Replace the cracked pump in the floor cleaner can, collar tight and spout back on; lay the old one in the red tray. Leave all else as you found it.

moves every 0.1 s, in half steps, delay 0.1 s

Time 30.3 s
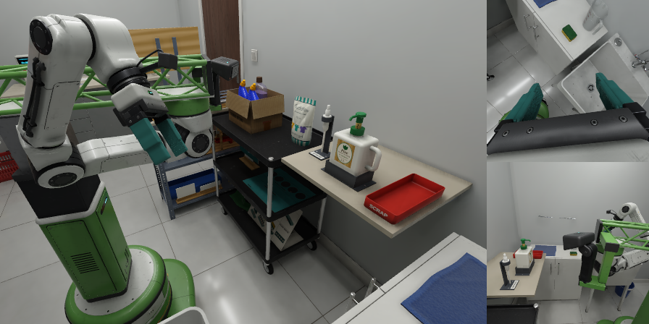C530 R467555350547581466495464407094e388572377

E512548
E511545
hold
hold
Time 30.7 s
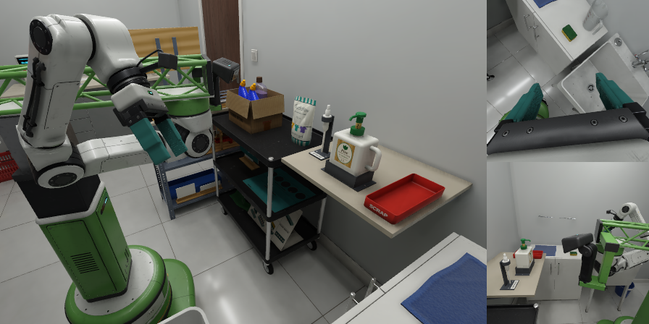C530 R467555350547581466495464407094e388572377

hold
hold
hold
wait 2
R518500513499498498500
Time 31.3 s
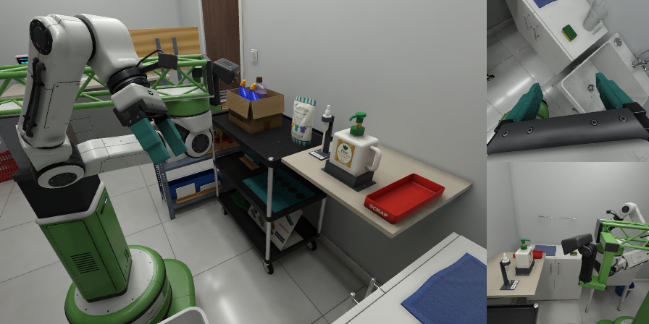C530 R467555350547581466495464407094e388572377

R539500528501498496500
R563502546502496493500
R581502562504494491500
R593502571504492491500
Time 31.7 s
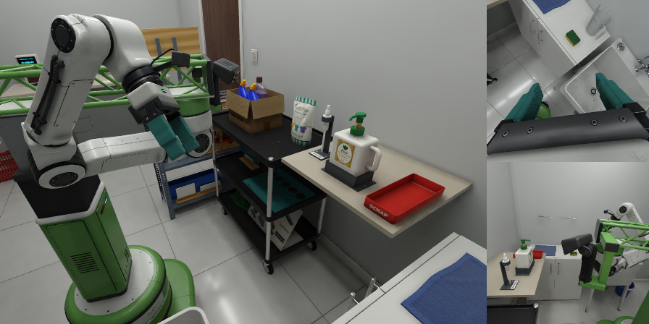C530 R477556357551580468496465406094e393569373

R597502574505492490500
R599502575505490490500
R601502575505490488500e556458471
R601502577507490488500
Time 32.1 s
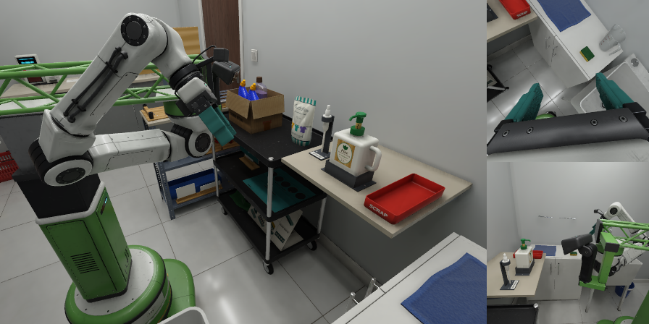C530 R498556373558577474499468405094e404561366

R600502577507492490500
R599502575507492490500
R599502575507490490500
R601502575509490489500
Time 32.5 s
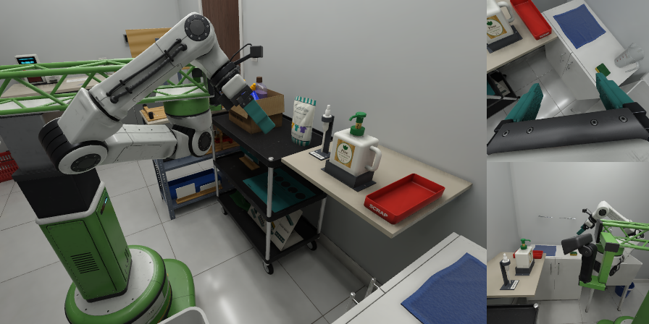C530 R519557389565574481503473404094e421550361

R601502577509490489500
R600500577509490489500e624480476
R599500575509490489500e654506470
R601500575510490491500e660516476
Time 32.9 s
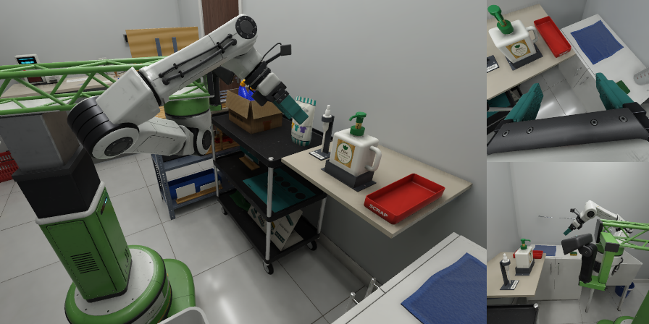C530 R540557406571570491508479403094e447545356

R600500577510490491500e652516493
R600502577510490491500e640514507
R599502575510490491500e624510518
R599502575510490493500e626522524
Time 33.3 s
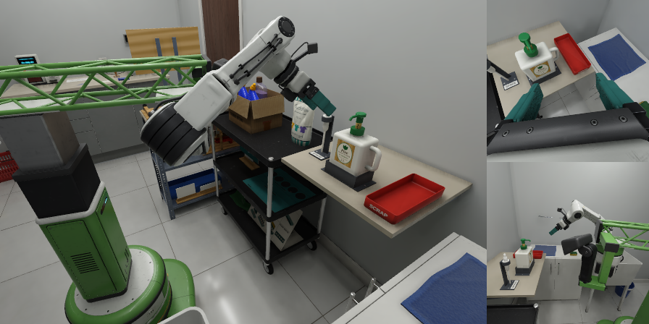C530 R562558422575566501514485402094e477547358

R599502575512490492500e620526532
R599502575512490492500
R597500574512490492500
R591502569511490495500
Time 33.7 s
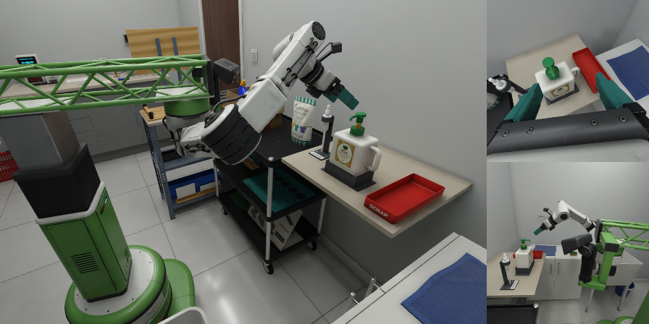C530 R583558439578561513521493403094e500551366

R581502562511492495500
R561500545509494495500
R541498528505496496500
R520498511
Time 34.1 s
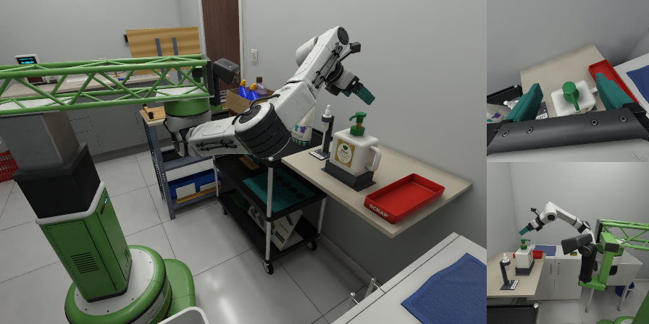C530 R598559451579558521526500404094e512553373

hold
R499500498
hold
hold
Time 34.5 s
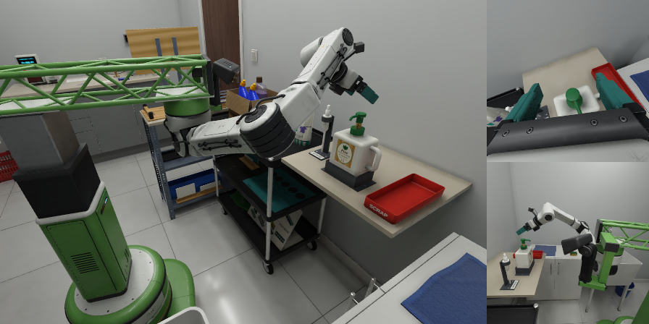C530 R600559452579557522527500404094e512553373

R500498500
R502508499500500500461
R506526500
R511550501
R515566502502502499500
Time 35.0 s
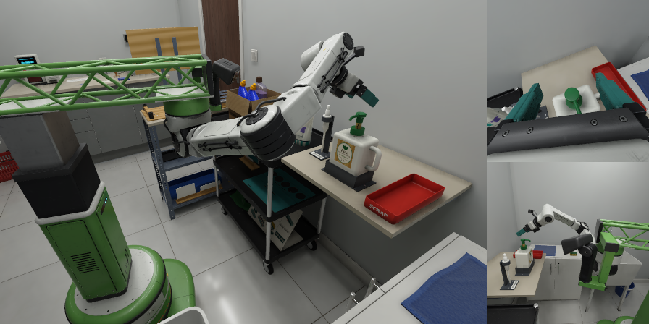C530 R601565452579557522527500404092e513556373

R513568500
R511556501
R506536500
R502516501
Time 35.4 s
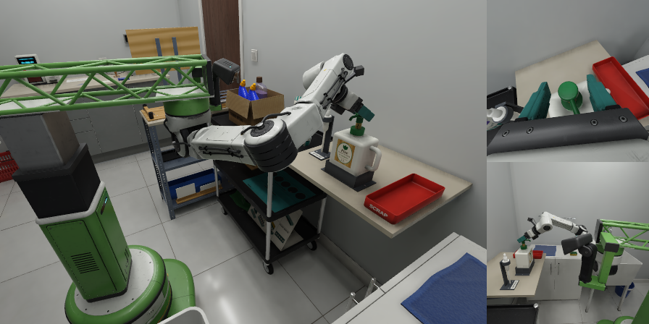C530 R604577452579557522526500403055e515562371

hold
hold
R500498500500500500460
R500498500500500500460
R500500500500500500460
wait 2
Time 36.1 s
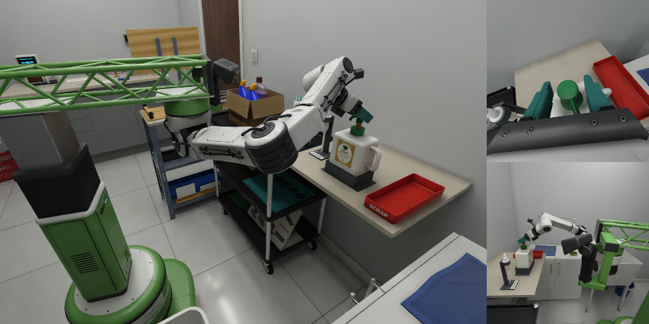C530 R604577452579557522526500403054e515563371

R500498500500500500460
R500498500500500500460
hold
hold
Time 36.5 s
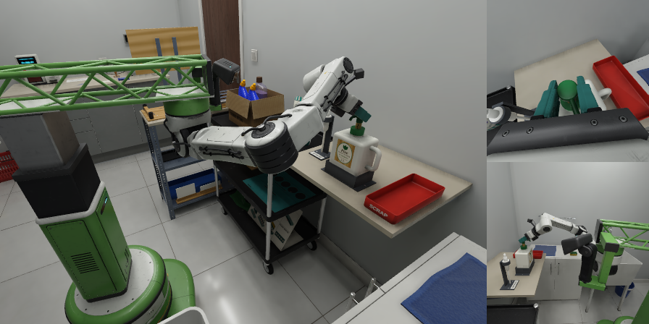C530 R604577452579557522526500403032e515563371

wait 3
R498476501
R494454502
R476452517500498500500
R455464538500492500500
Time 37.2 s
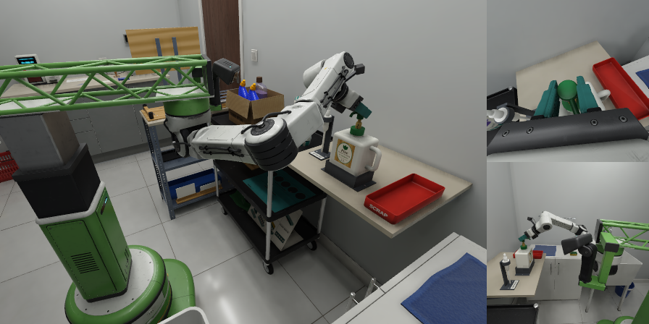C530 R602570454579557522526501404032e514559372

R435492554498488501500
R425522564500486500500
R421546567500486500500
R426558561501486502500
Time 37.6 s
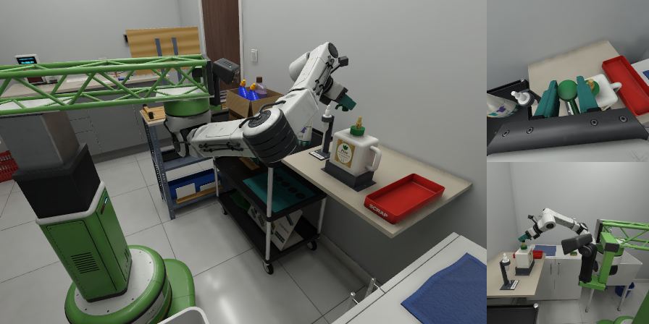C530 R586573467577557529535500406032e514557373

R436574552501488502500
R447588540500490500500
R462598528500492500500
R476604517500494500500
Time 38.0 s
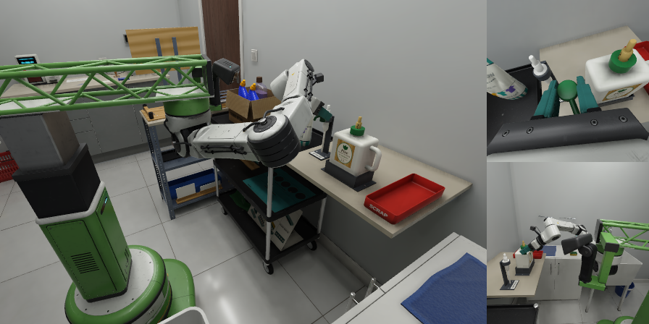C530 R576588475575557534542500409032e518563374

R482608511500496500500
R484608509500496500500
R486608508e512564499
R486604508501496502500
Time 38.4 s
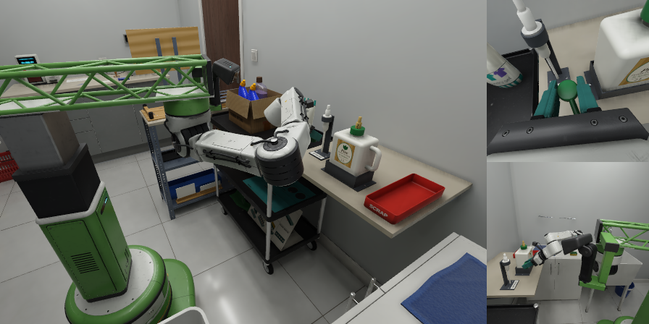C530 R572615478574557537545500411032e521578373

R489590505
R494570502
R496552501
R498536501498500501523
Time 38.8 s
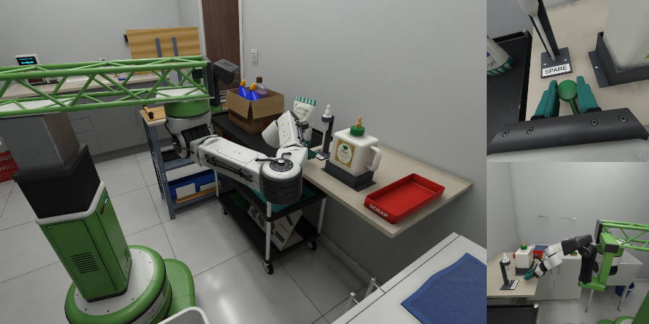C530 R570631479573557538546501411032e522590374

R499520498
hold
hold
R500498500
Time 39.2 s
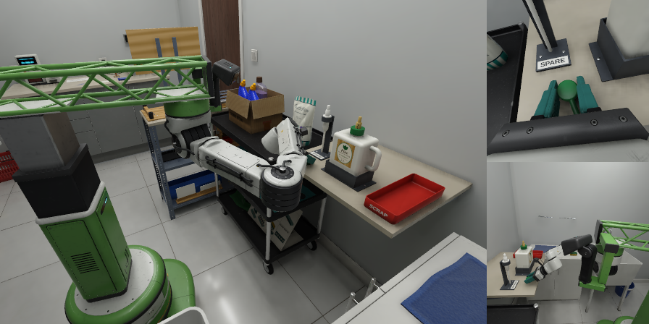C530 R570634478573558538546500411036e522592374

hold
hold
hold
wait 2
R498478499500500500509e499480498
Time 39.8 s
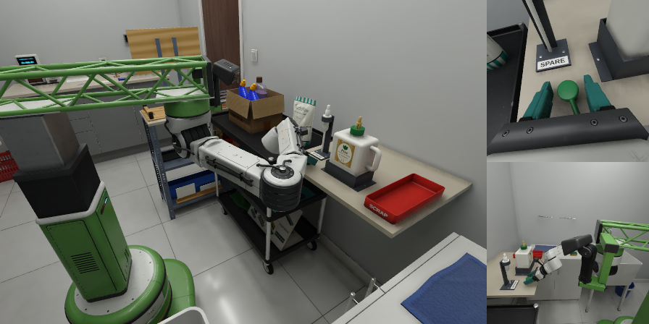C530 R570633478572558538546500411055e522592374

R498452499
R499426496504504505500
R502410493510510514500e496438499
R507398490517522524500e496432499
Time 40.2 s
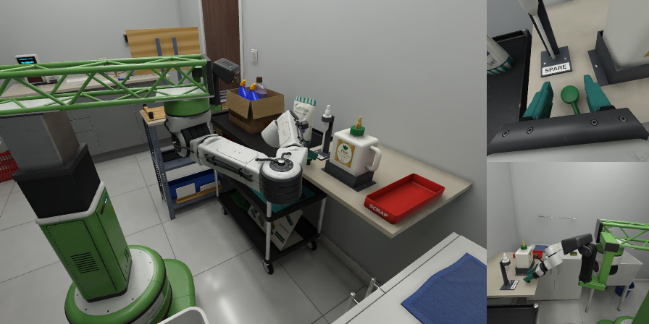C530 R570622478572559537544503410058e521581373

R514398485523530535500
R519400486526538540500
R521398486529542542500
R521402486527546542500
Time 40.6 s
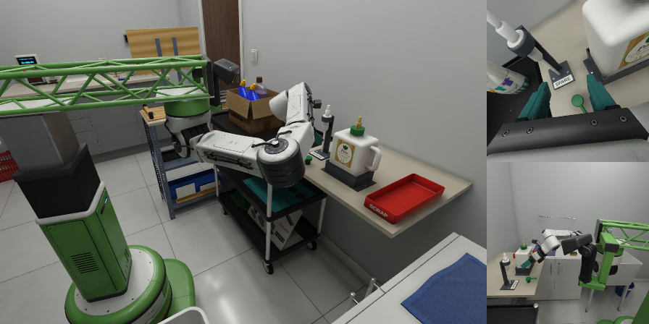C530 R574597474562572532513531406064e522570376

R524402481525550543500
R529408477524560547500
R537420468523574550500
R545442462519586551500
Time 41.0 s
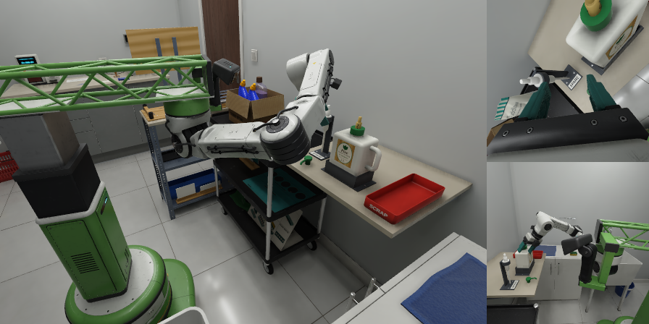C530 R580578469546586522458542420064e525557385

R550462456516594549500
R555482453513598546500
R557494452508600543500
R555506453505600540500
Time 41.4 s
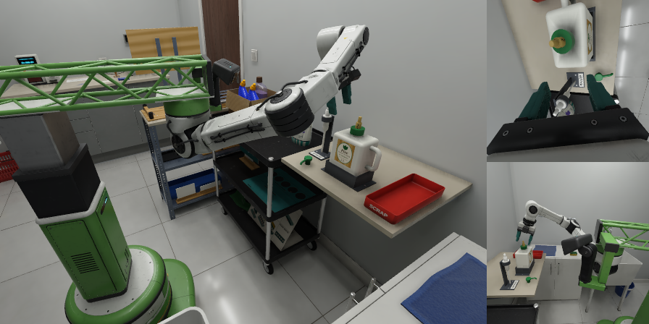C530 R590573461525596508410526466064e529548398

R552514456502600537500
R542534465502590529500
R529552477499574519500
R514562485499552511500
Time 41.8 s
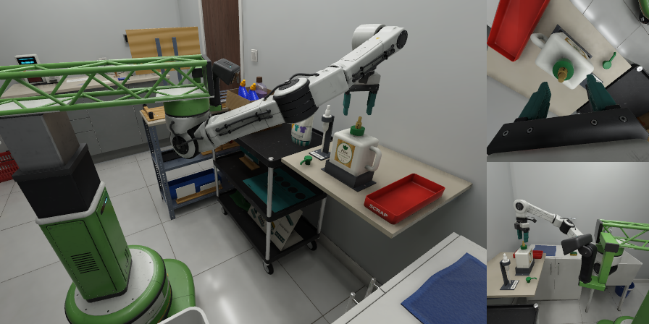C530 R599578453503600501406502533064e535550408

R505560494499534502500
R499550498500524500500
R500538500502516499460
R500522500500508500460
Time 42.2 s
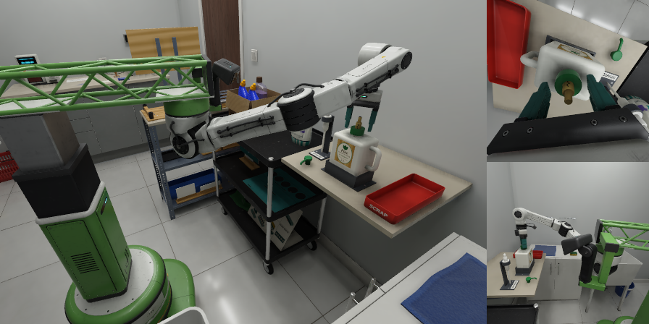C530 R600590451499600500417499556064e536555405

R500508500499504498460
hold
R500498500500500500500
R500498500500498500460
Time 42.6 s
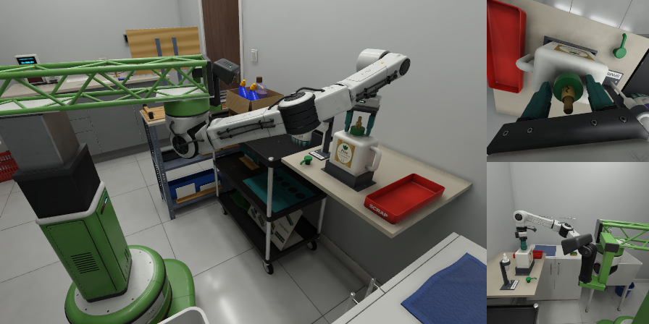C530 R600592452500600500418500558047e536556405

R500498500500500500460
R500498500500500500490
R500498500500500500490
R500498500500500500490
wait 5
R500498500500468500500
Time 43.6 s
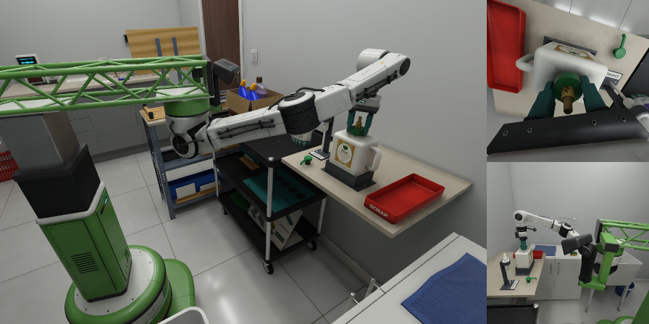C530 R600592452500600500418500558046e536556405

R500498500500432500500
R500498500500408500500
R500498500500396500500
R500498500500390500500
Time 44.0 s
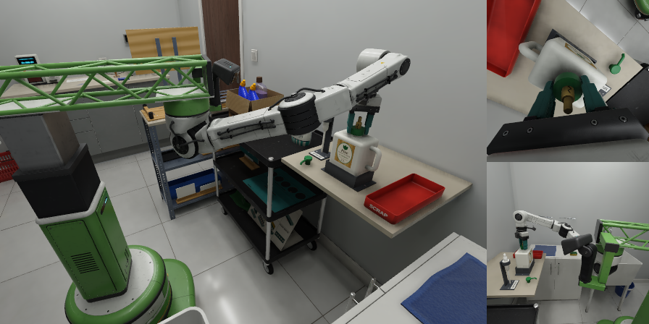C530 R600592452500600500400500510046e537556405

R500498500500388500500
R500498500500386500500
R500498500500386500500
R502498499500388500500
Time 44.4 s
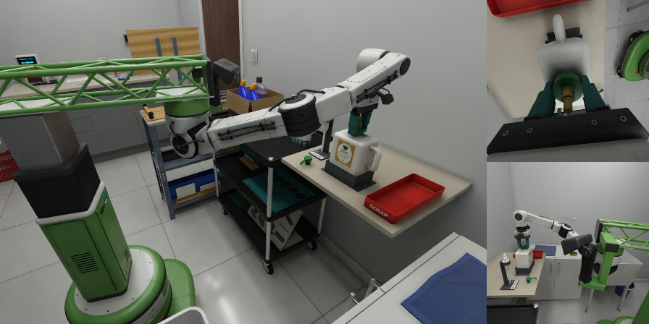C530 R600591452500600500426500433046e537557405

R502498499500388500500
R500498500502388499500e504512499
R500498500502388499500
R500498500500388500500
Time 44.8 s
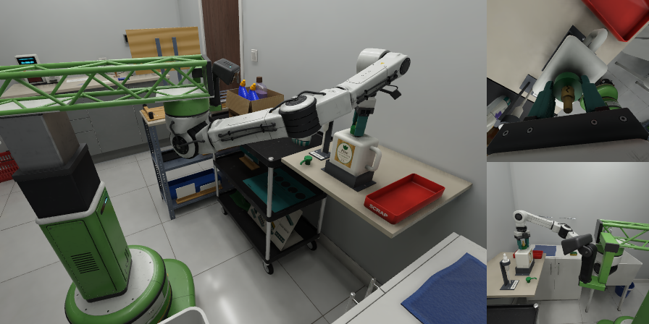C530 R600591452500600500509500400046e538559405

R500498500500388500500e498494499
R500498500500386500500
R502498499500386500500
R500498500500388500500
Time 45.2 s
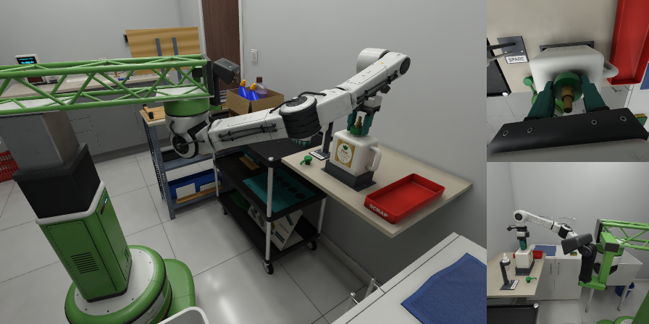C530 R600591452500600500574500432046e538558405

R500498500500388500500
R500498500500388500500
R500498500500388500500
R500498500500386500500
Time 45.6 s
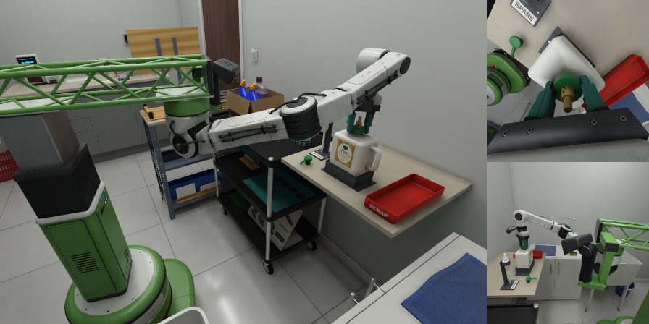C530 R600591452500600500598500518046e538559405

R500498500500386500500
R500498500500388500500
R500498500500388500500e496486501
R500498500500388500500
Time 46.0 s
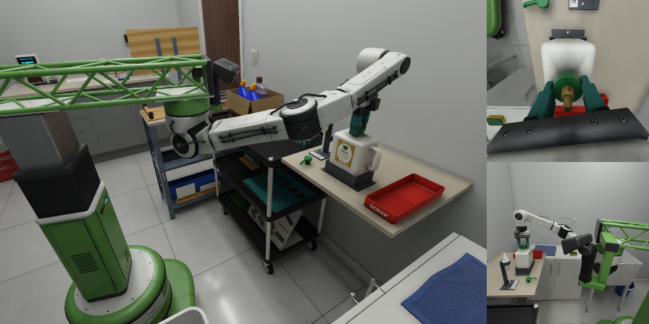C530 R600591452500600500561500579046e538558405

R500498500500392500510
R500498500500414500507
R500498500500442500500
R500498500500472500500
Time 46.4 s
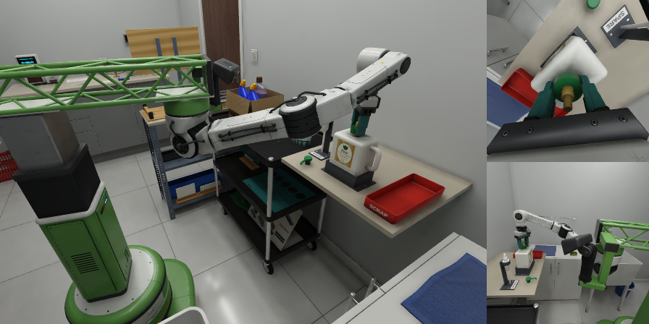C530 R601591452500600500496500600048e538558405

hold
hold
R500500500500500500500
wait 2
R498498501500532500500
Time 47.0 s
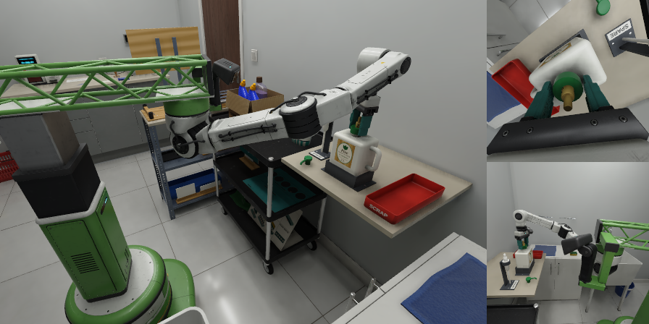C530 R601591452500600500488500599053e538558405

R498498501500568500500
R499500498500592500500
R499500498500604500500
R500498500500610500500
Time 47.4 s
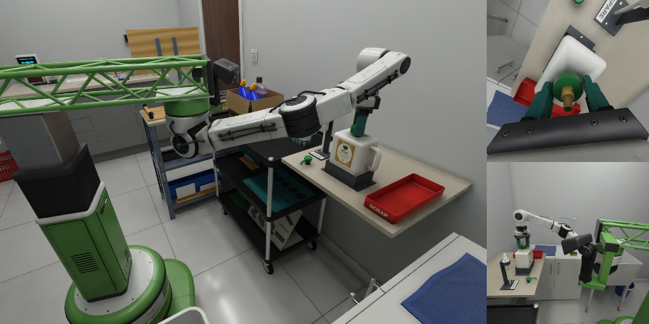C530 R600591451500600500548500588053e537558405

R500498500500612500500
R500500500500612500500
R500500500500612500500
R500498500500612500500
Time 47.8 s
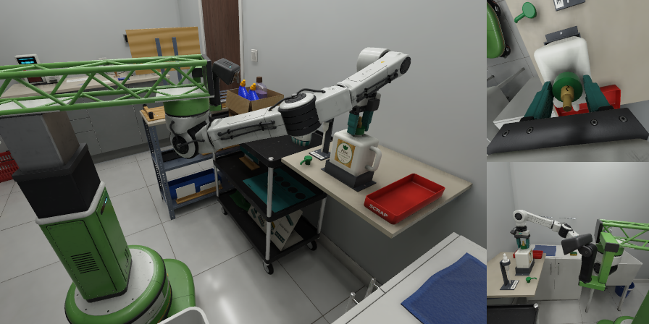C530 R601591452500600500597500524053e537556405

R500498500500614500500
R498500501500614500500
R498500501500612500500
R500500500500612500500
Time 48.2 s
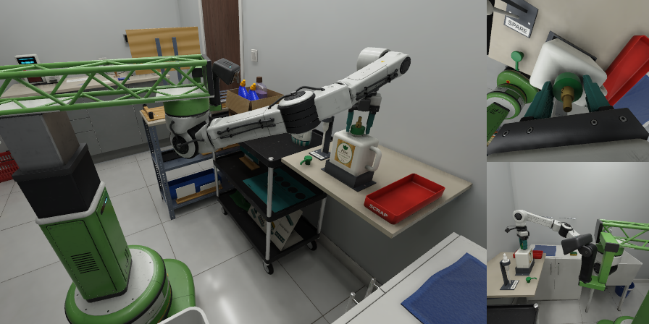C530 R600591452500600500583500444053e536555405

R500498500500612500500
R500498500500612500500
R499498498500612500500
R499500498500612500500
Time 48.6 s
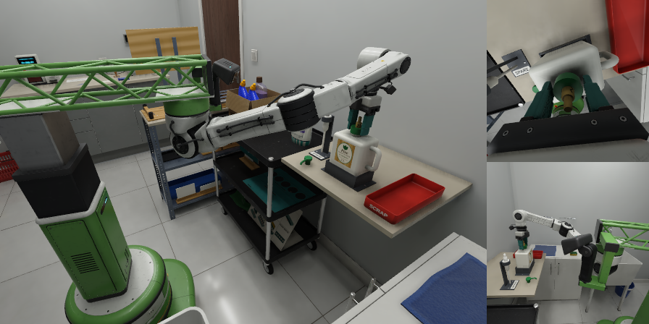C530 R601591452500600500515500401053e536553405

R500500500500612500500
R500500500500612500500
R498498501500612500500
R498498501500612500500
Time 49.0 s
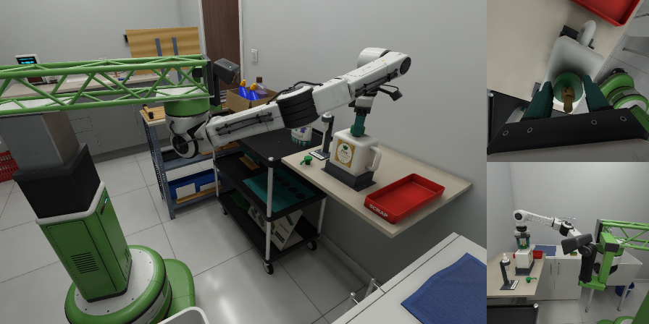C530 R601591452500600500437500422053e535551405

R500500500500612500500
R500500500500612500500
R500500500500614500500
R500498500500614500500
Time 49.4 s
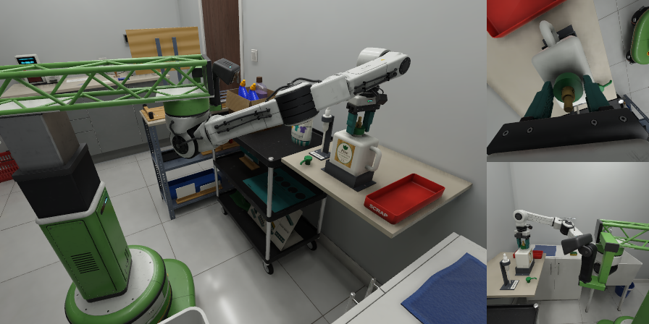C530 R601591452500600500400500495053e534549405

R498498501501608502460
R498498501501584502460
R500500500500556500460
R500500500500528500500
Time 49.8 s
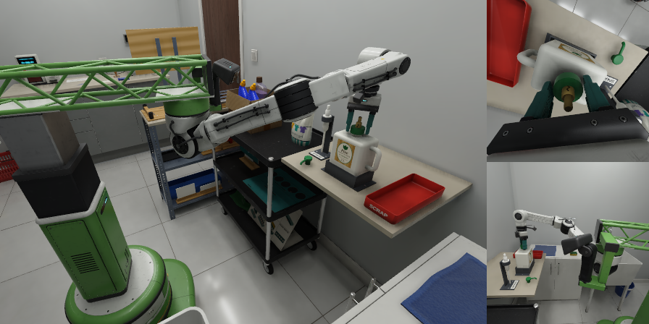C530 R600591452500600500416500554046e533547406

R500500500500510500460
R500500500500502500490
R500500500500500500490
R500500500500498500490
hold
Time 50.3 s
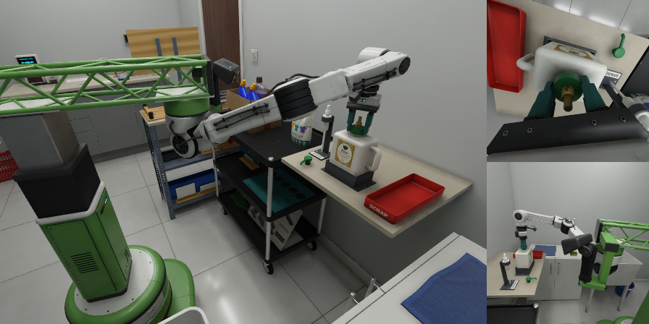C530 R600591452500600500418500558046e533547406

hold
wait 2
R500500500500468500500
R500500500500434500500
R500500500500410500500
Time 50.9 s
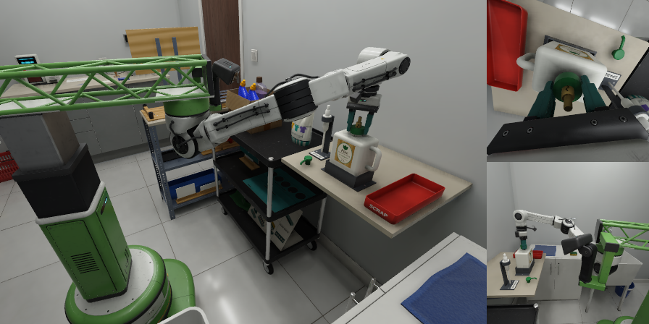C530 R600591452500600500410500544046e533547406

R500500500500396500500
R500498500499388498500
R500498500499388498500
R500498500500388500500
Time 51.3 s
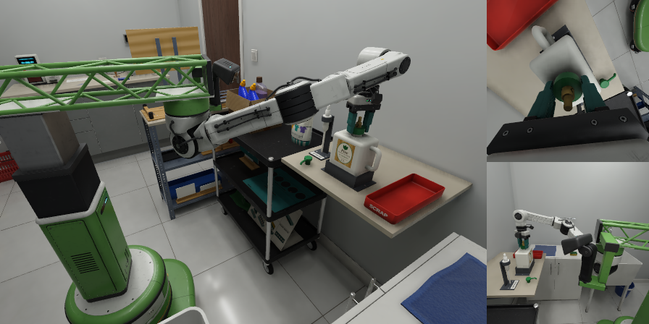C530 R600591452500600500405500469046e534550406

R500498500500388500500
R500498500502386499500
R500498500502386499500
R500498500500388500500
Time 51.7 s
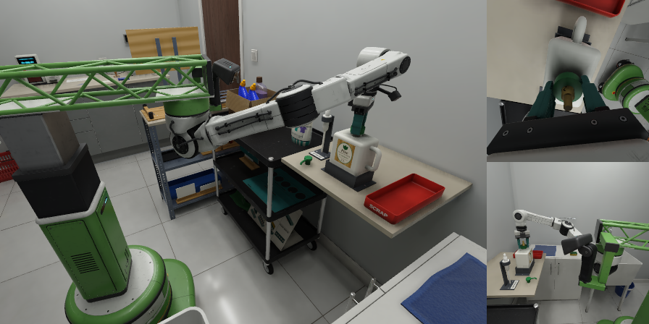C530 R600590452499600500459500409046e535552405

R500498500502388499500
R500498500502388499500
R500498500502388499500
R500498500502388499500
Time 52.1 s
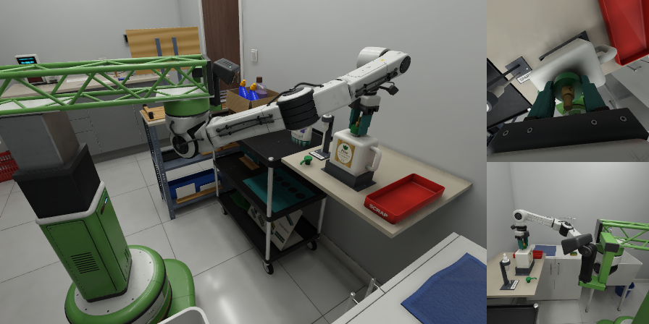C530 R600590452500600500539500408046e536553405

R500498500502388499500
R500498500500386500500
R500498500500386500500
R500498500500388500500
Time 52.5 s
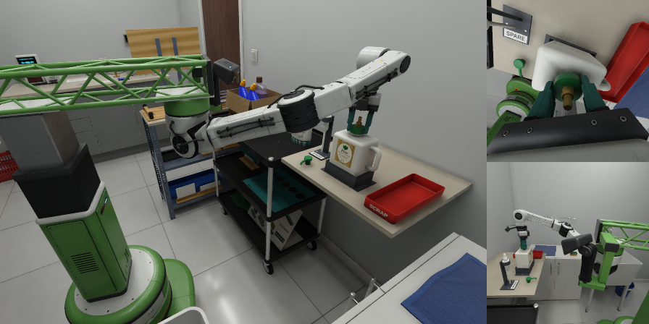C530 R600590452500600500597500478046e536555405

R500498500500388500500
R500498500500388500500
R500498500500388500500
R500498500500388500500
